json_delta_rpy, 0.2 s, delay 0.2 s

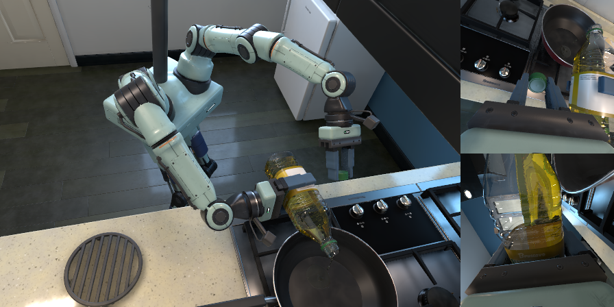R 560 -247 1068, 64 77 0, 7 -6 -100, 81. L 617 -149 1074, 46 -50 -74, -62 -77 14, 35. Camera 583 -732 1702, -28 58 -76, 85 52 8

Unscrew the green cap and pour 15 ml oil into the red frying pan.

{"right": {"grip": 0.83}, "left": {"grip": 0.31}}
